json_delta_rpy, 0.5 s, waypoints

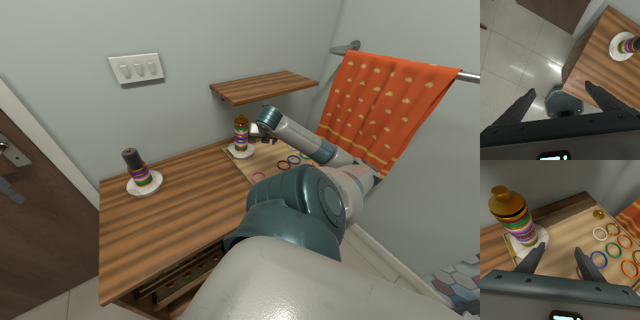R 253 -747 128, 18 -61 -77, -96 -28 -1, 77. L 602 -27 306, 0 0 -100, 0 -100 0, 128. Base. Head -66 41. Camera 87 -80 604, 30 -69 -66, -92 -40 0

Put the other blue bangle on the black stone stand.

{"right": {"position": {"x": -144.1, "y": -65.2, "z": -66.7}, "rotation": {"roll": -0.5, "pitch": 0.2, "yaw": -14.4}}, "left": {"position": {"x": 0.0, "y": 0.1, "z": 0.0}}}
